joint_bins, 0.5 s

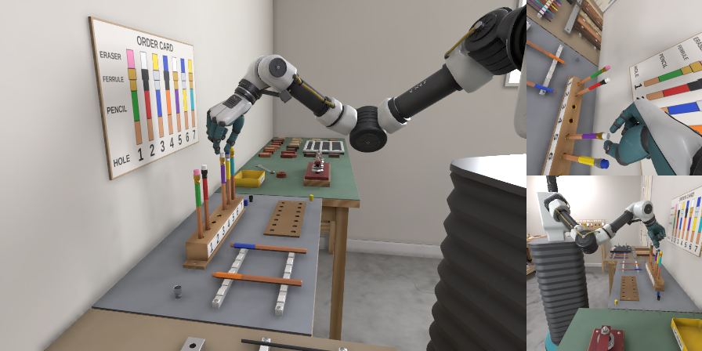R joints 29 44 97 52 -83 -37, 539 -449 1097, 20 -27 -94, 80 61 0, 6, tips 16 31 124, 15 62 126, 7 44 72, -10 40 64, -21 40 57. Torso joints 439. Base. Camera 612 414 1254, -20 -95 -26, -98 21 -1

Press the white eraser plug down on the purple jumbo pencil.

166 120 79 153 93 126 0 127 133 128 129 122 128 128 128 130 128 128 130 128 127 130 128 128 128 128
